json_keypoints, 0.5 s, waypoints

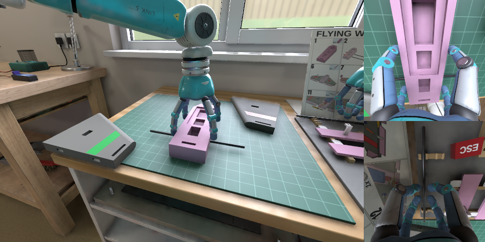R 594 -464 46, 1 0 -100, -49 87 -1, 23, tips 0 -19 123, 18 0 123, 0 18 124, -19 0 124. L 518 -19 40, -3 -8 -100, 50 -86 5, 117, tips 0 64 124, 65 0 124, 0 -66 124, -66 0 124. Base. Head 3 28. Camera 169 4 232, 88 4 -46, 5 -100 0
{"right": {"points": [591.9, -464.4, 165.9, 604.3, -483.0, 46.0, 582.9, -445.2, 45.8], "thumb": [0.0, -18.6, 123.4], "index": [18.4, 0.0, 123.2], "middle": [0.0, 18.2, 123.6], "ring": [-18.5, 0.0, 123.6]}, "left": {"points": [521.6, -9.6, 160.0, 552.6, -77.6, 43.9, 483.9, 40.4, 36.9], "thumb": [0.0, 64.4, 123.8], "index": [65.3, 0.0, 124.2], "middle": [0.0, -65.7, 124.2], "ring": [-65.7, 0.0, 124.0]}, "base": [0.0, 0.0, 0.000], "head": [0.049, 0.481]}

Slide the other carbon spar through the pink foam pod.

{"right": {"points": [591.1, -472.4, 163.9, 602.8, -491.0, 43.9, 581.2, -453.5, 43.8], "thumb": [0.0, -18.2, 123.0], "index": [18.6, 0.0, 123.2], "middle": [0.0, 18.3, 123.6], "ring": [-18.6, 0.0, 123.6]}, "left": {"points": [519.4, -10.3, 160.1, 551.2, -77.0, 43.8, 483.5, 39.9, 37.0], "thumb": [0.0, 64.1, 124.0], "index": [65.0, 0.0, 124.3], "middle": [0.0, -65.4, 124.3], "ring": [-64.9, 0.0, 123.6]}, "head": [0.049, 0.471]}
